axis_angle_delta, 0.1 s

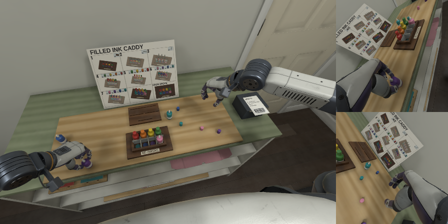R 503 -286 965, 0 0 -100, 91 42 0, 40, tips 15 19 125, 23 74 125, 6 74 125, -10 40 66, -22 39 59. L 388 254 866, 1 0 -100, -77 64 -1, 13, tips 15 -26 124, 15 -65 126, 7 -44 73, -10 -40 65, -21 -39 59. Base. Camera 123 -16 1448, 59 -13 -80, -22 -98 0

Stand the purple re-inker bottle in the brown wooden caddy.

right position: 0.0 0.0 0.0; gripper: 4.0; thumb: 0.0 0.0 0.0; index: 0.0 0.0 0.0; middle: 0.0 0.0 0.0; ring: 0.0 0.0 0.0; little: 0.0 0.0 -0.1
left position: 0.0 -0.1 3.9; rotation: 0.90 -0.38 -0.24 0.1; gripper: 0.0; thumb: 0.1 -1.4 -0.4; index: 0.2 1.3 -0.4; middle: 0.0 0.0 -0.3; ring: 0.0 0.0 -0.3; little: 0.1 0.0 -0.3
